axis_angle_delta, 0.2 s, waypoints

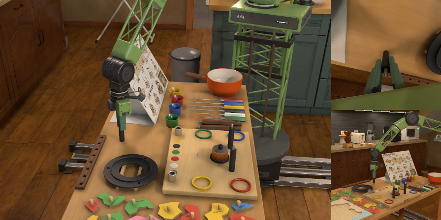R 1027 -246 54, 0 0 -100, 63 78 0, 18. Base. Camera 2158 504 885, -78 -39 -49, -45 89 0

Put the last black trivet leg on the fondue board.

position: 0.0 0.1 1.0; gripper: 0.1
base: 0.0 0.0 0.0
